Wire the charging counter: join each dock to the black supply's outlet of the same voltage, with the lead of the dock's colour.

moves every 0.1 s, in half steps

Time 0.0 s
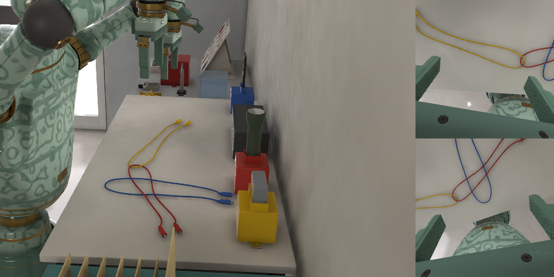C524 R468583536500600500482501402111e426547480 L474607612501600500483500401110e445570676

R498500500 L498500500500500500460
L505506488500500498460
L516516471499500492460
L528528452497500490460
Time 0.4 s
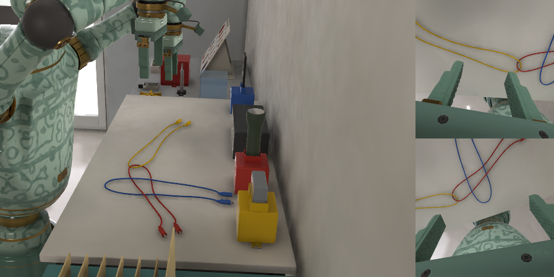C524 R468583536500600500482500402111e426547480 L477610608504600500483500401040e447570674

R500498500 L537540435499500490472
L546550419499500488500
L551556408497500488500
L553558404497500488500
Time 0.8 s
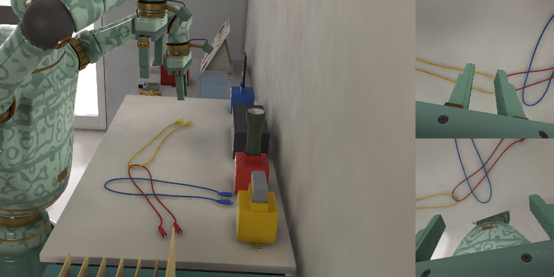C524 R468583536500600500482500402111e426547480 L487621590512599499483501401027e458574662

L555560404497500488500
L555560402495500488500
L555558402495500488500
L555558402497500488500
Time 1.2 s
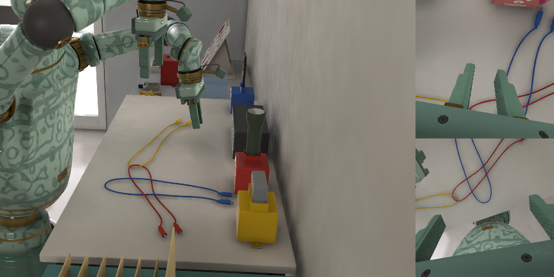C524 R468583536500600500482500402111e426547480 L499634568520598497483501401027e468581643

L555560402497500488500
L555562404497500488500
L553566408495500486500
L544566421495500486500
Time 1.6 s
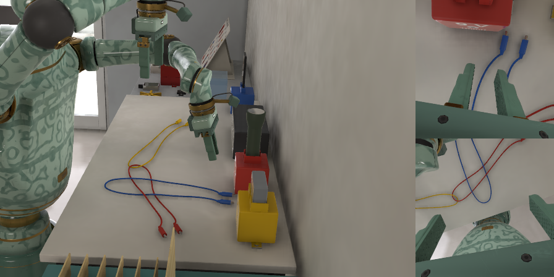C524 R468583536500600500482500402111e426547480 L510647550527596496483501401027e472591622

L535564440497500488500
L525554458497500488500
L516540471497500486500
L509524485497500490500
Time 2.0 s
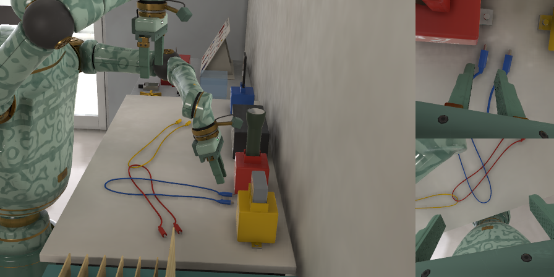C524 R468583536500600500482500402111e426547480 L515659539536593494483500401027e472600611

hold
hold
L500498502500500498500
hold
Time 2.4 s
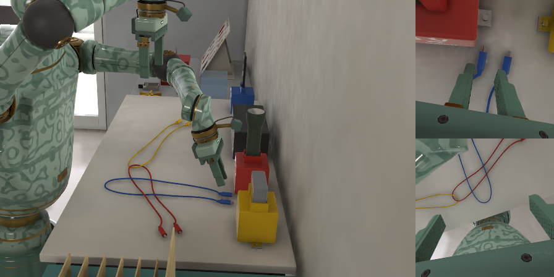C524 R468583536500600500482500402111e426547480 L516660539537593494483500401027e472601611

L502502500
L510520503500498500500
L516538503500496500500
L512540503
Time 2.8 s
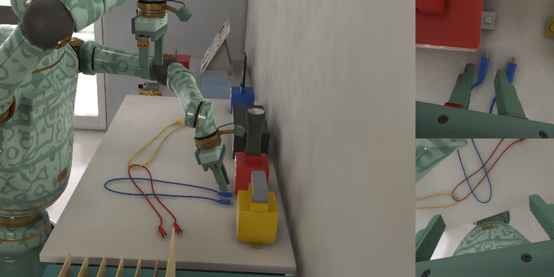C524 R468583536500600500482500402111e426547480 L518666540537593494485500401027e471604610

L506530500500498500500
L502520500
L500512502
hold
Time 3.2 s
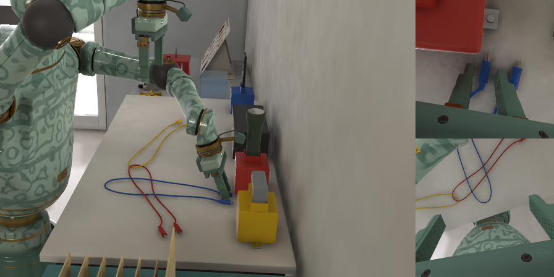C524 R468583536500600500482500402111e426547480 L519670540537593495485500401027e471607609

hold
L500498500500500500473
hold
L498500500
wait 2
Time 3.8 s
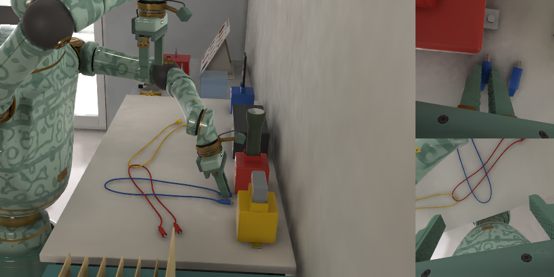C524 R468583536500600500482500402111e426547480 L519670540537593495485500401010e471607609

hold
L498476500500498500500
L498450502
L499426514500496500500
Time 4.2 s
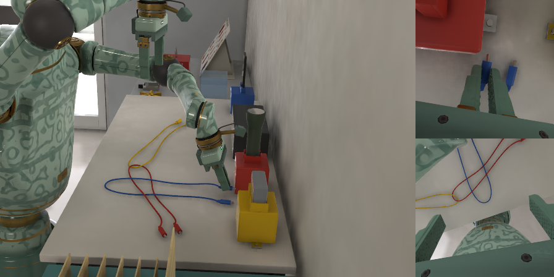C524 R468583536500600500482501402111e426547480 L519663540537593495486500401011e471604610

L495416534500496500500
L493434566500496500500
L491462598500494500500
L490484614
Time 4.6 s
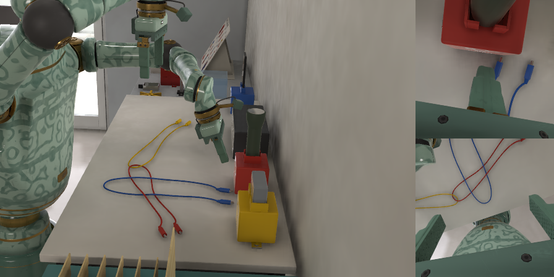C524 R468583536500600501482501402111e426547480 L517651556538592496490499401000e473596624

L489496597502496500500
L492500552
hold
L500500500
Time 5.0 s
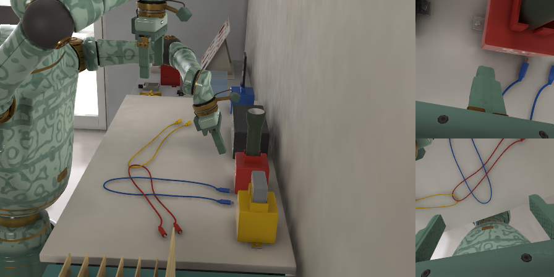C524 R468583535500600500482501402111e426547480 L516651566538592497491500400000e472595637

hold
hold
L498504478500504500527
L497510454500506500500
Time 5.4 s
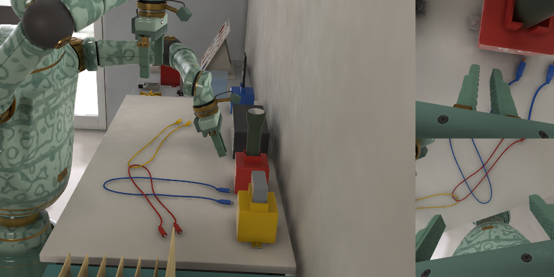C524 R468583536500600500482500402111e426547480 L516652563538593496489500401027e472595635

L498516444500508500500
L498518444500508500500
L498522446500508500500
L498526448498508500500
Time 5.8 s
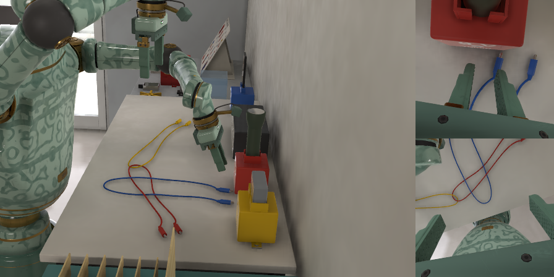C524 R468583536500600500482500402111e426547480 L516656551537593494484501401027e473599624

L497528458498508500500
L498526472500508500500
L499514486
hold
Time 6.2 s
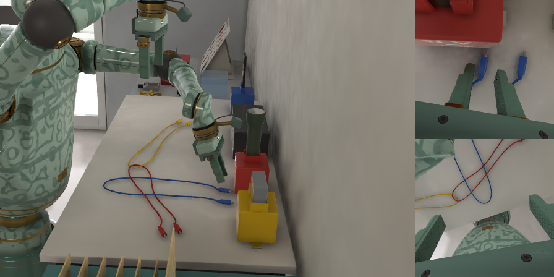C524 R468583536500600500482500402111e426547480 L516661545536593493480500402027e472603618

L498498500
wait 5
L498498500
hold
hold
L502518502
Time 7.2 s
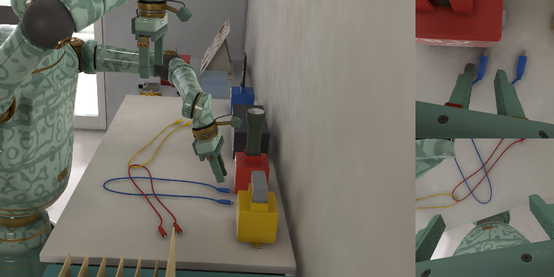C524 R468583536500600500482500402111e426547480 L516661545536593493480500402027e472603618

L506536502498500498500
L504538500
L502528500500500500500
L500518500
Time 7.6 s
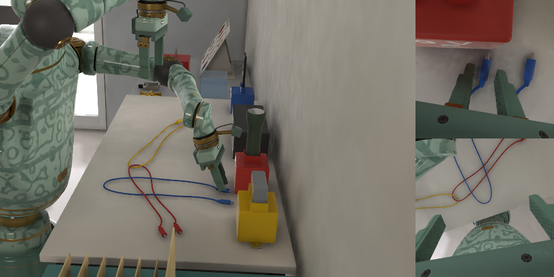C524 R468583536500600500482500402111e426547480 L517668546537593492479500402027e472607618

L500512500
hold
hold
L500498500500500500473
hold
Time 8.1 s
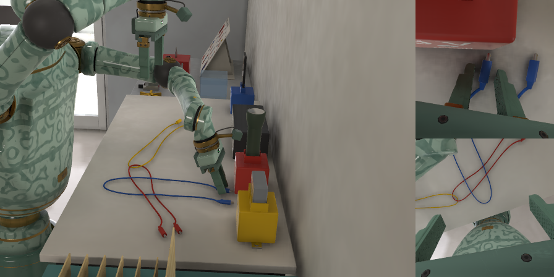C524 R468583536500600500482500402111e426547480 L517670545537593492479500402027e472608617

L498498500
hold
hold
hold
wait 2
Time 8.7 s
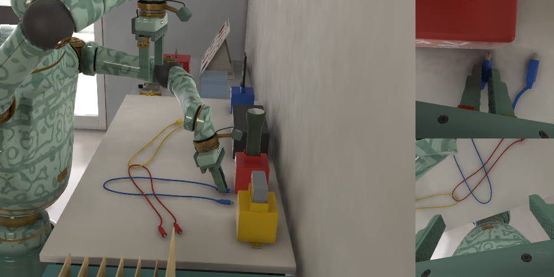C524 R468583536500600500482500402111e426547480 L517670545537593492479500402010e472608617

L490478501500498500500
L482452503500494500500
L473430512500494500500
L470420528500494500500
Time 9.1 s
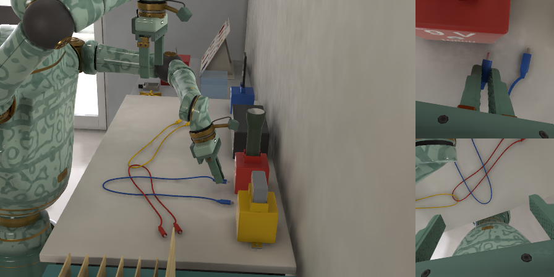C524 R468583536500600500482501402111e426547480 L514661546537592493482500402010e473602620

L476436556500494500500
L488460583500494500500
L497480600500494502500
L500492606502492502500
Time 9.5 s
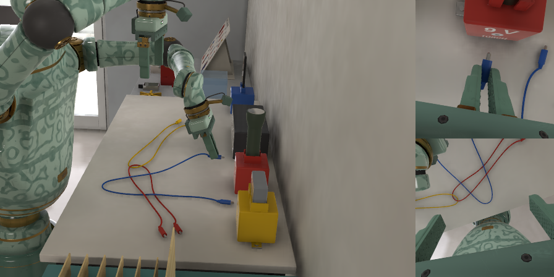C524 R468583536500600500482501402111e426547480 L511651563538592494487499401010e472596636

L502498606502492500500
L504500607500494500500
L504500607500494500500
L502500604502494500500
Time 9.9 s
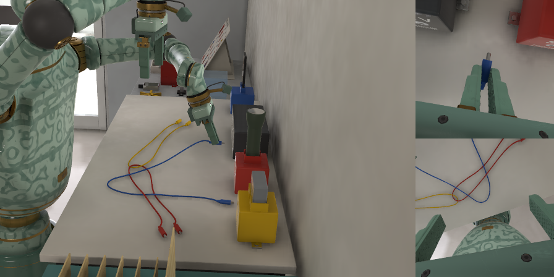C524 R468583536500600501482501402111e426547480 L511651586538592496492499400010e466596656

L503500594502494500500
L502500582500494500500
L501500564500494500500
L501498544500494500500
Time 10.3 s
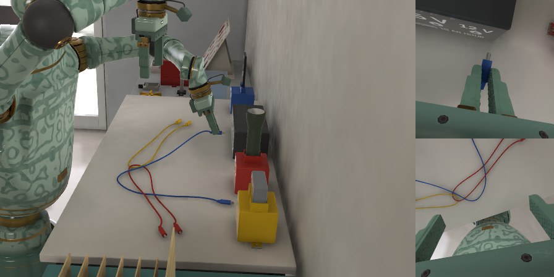C524 R468583536500600500482501402111e426547480 L512651604539592498496499400010e458597670

L500498522502496500500
hold
hold
hold
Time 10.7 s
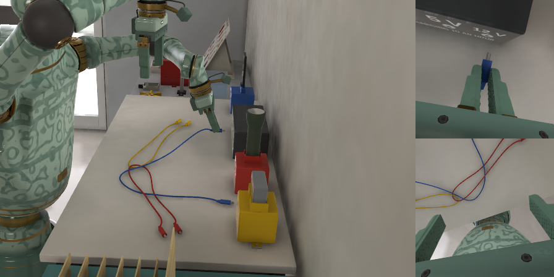C524 R468583536500600500482501402111e426547480 L512651607538592499498500400010e457597671

L501512520
L503528542
L506538559498498500500
L507540563
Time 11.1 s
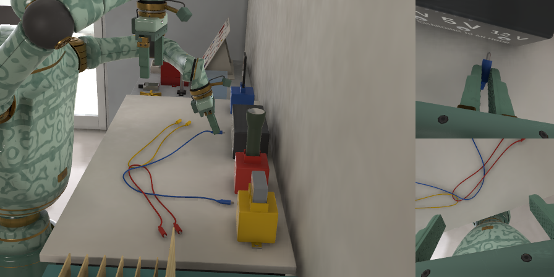C524 R468583536500600500482500402111e426547480 L513656615538592499498499400010e452600676

L512532551e478508522
L518520531
L519508515
L516502505
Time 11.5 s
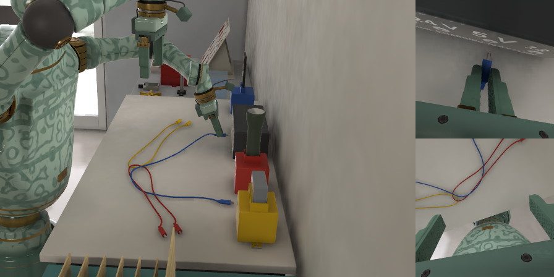C524 R468583536500600500482501402111e426547480 L517661623538592499498499400010e450602679

L514498501
L514498499
L514498497
L516498499
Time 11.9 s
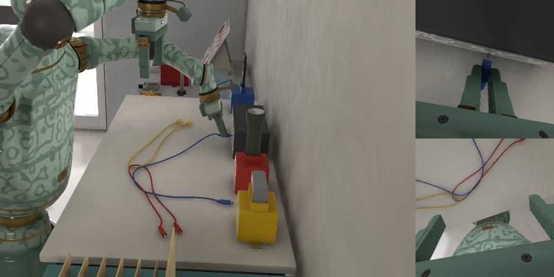C524 R468583536500600500482500402111e426547480 L520661622538592499498499400010e451602678

L518498501
L522498500
L526498498
L530498498
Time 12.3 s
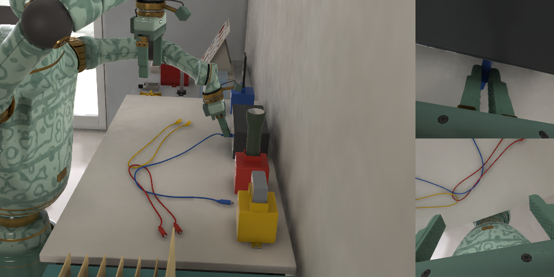C524 R467583536501600500482500402111e426547480 L522661623536593499498500400010e453602676

L526498500
hold
hold
hold
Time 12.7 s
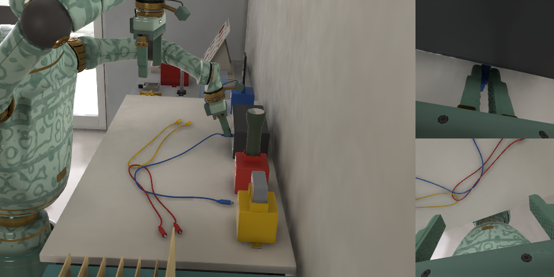C524 R467583536501600500482500402111e426547480 L523661623535594499498500400010e453602675

L508500499
L498500500
L496500498
L496500498
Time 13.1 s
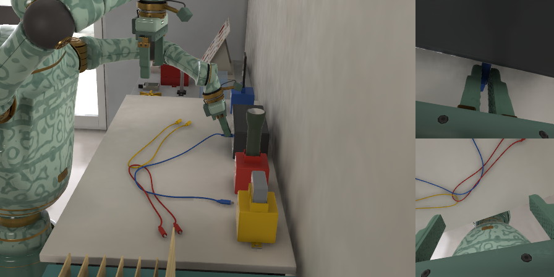C524 R468583536500600500482500402111e426547480 L523661623538592499498500400010e453602676

hold
hold
L498500498500500500516
hold
hold
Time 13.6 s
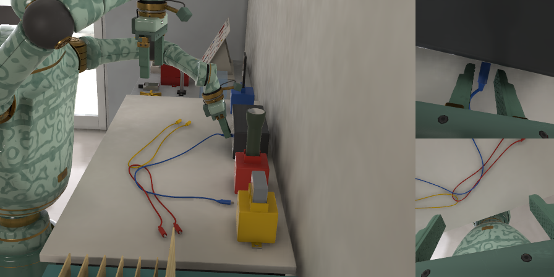C524 R468583536500600500482500402111e426547480 L523661622539592499499500400026e452602676

hold
R500502498500502500460 L496496500
R501520490498514494460 L490478501
R504540478497526490460 L480456501
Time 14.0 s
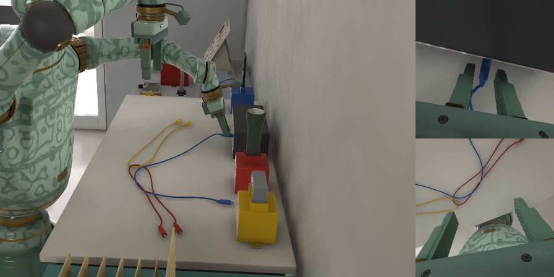C524 R469586534503600499475500403071e426547479 L521658623539592499499500400026e452602677

R507562464497532488460 L462436499
R510582453495534488460 L446430500
R510600445495534488487 L432438501
R512612441495534488500 L420450502
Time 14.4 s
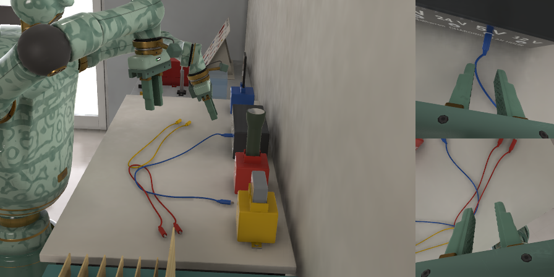C524 R471606523512599494451500413027e427556468 L509645623539592499499499400026e446596682

R515616439493532489500 L417460504
R513616437491532489500 L424466502
R513616437491534489500 L440476502
R515616437491534489500 L458484501
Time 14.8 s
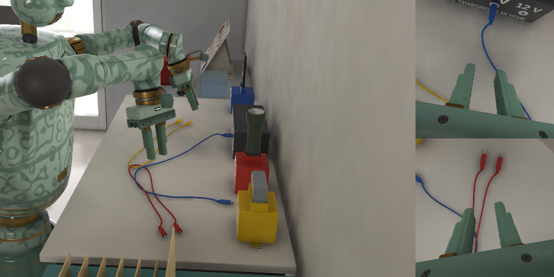C524 R474632510516597484431500428027e428568458 L494638623539592499499499400026e439594688

R515612439491532491500 L478492500
R512606443491532491500
R512590451489534491500
R509574461489532491500
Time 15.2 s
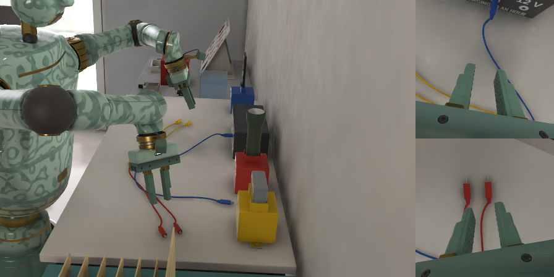C524 R477654498517595472415500448027e431580455 L492637623539592499499499400026e438593688

R506554472490528493500
R505536480492522495500
R503516490494512498500
R500504496
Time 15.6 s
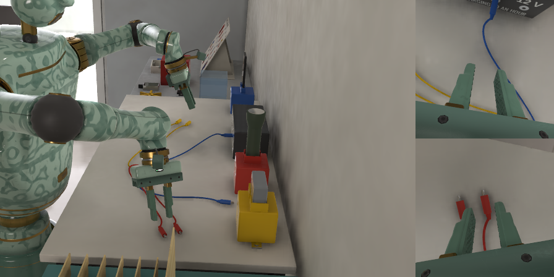C524 R478661494515593466409500459027e434584457 L492637623538592499499499400026e438593688

hold
R498498500
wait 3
R498496500
hold
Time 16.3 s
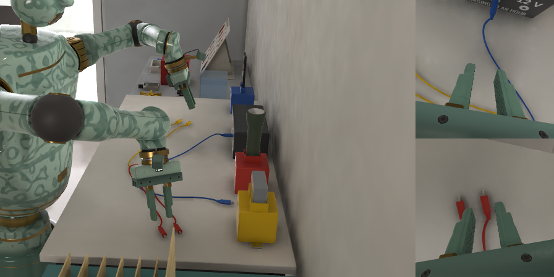C524 R478661494515593466409500459027e433584457 L492637623538592499499499400026e438593688

hold
R500500500
hold
R500510500
R500528498
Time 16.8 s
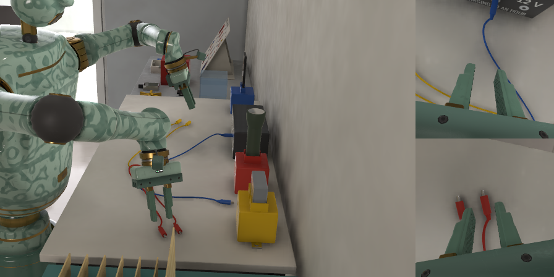C524 R478662494515593466409500459027e434585457 L492637623538592499499499400026e438593688

R500536496
R500532498
R500522498
R500514500
